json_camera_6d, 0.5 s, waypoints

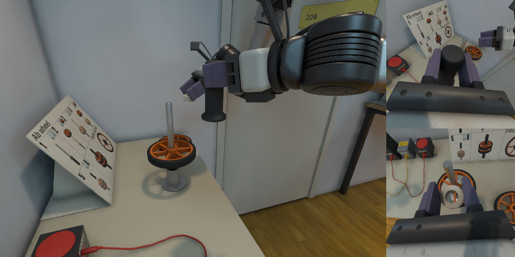R -13 -112 635, -77 63 -14, -43 -35 83, 39. L 44 -95 358, -72 -9 69, 68 -31 67, 33. Base. Camera 475, -1 -91 -40
{"right": {"position": [-0.013, -0.112, 0.635], "rotation": [-0.472, -0.694, -0.543, -0.435, -0.353, 0.829], "gripper": 0.039}, "left": {"position": [0.044, -0.095, 0.358], "rotation": [-0.153, -0.948, -0.278, 0.680, -0.305, 0.666], "gripper": 0.033}, "base": [0.000, 0.000, 0.000]}

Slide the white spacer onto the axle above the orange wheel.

{"right": {"position": [-0.074, -0.118, 0.593], "rotation": [-0.436, -0.681, -0.588, -0.530, -0.334, 0.779], "gripper": 0.029}, "left": {"position": [0.044, -0.096, 0.358], "rotation": [-0.153, -0.948, -0.278, 0.681, -0.305, 0.666], "gripper": 0.000}, "base": [0.000, 0.000, 0.000]}
